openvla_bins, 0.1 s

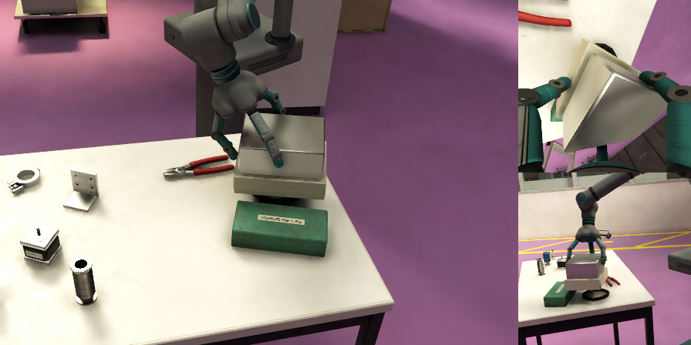R 11 -65 1336, 41 74 54, 91 -27 -32, 144, tips 0 -77 180, 75 34 180, -78 37 180. Camera 935, 7 -78 -62

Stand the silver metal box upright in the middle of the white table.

128 128 127 128 130 128 178 128 128 128 128 128 128 128 128 128
